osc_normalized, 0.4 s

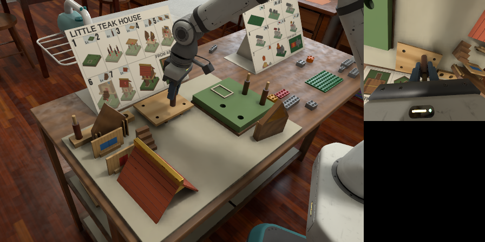R 641 -59 124, 18 0 -98, 4 100 1, 19. Base. Camera 346 620 651, 27 -71 -66, -92 -40 5

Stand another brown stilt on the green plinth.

[-0.566, -0.164, 0.019, 0.000, 0.000, 0.000, 1.00, 0.000, 0.000, 0.000]
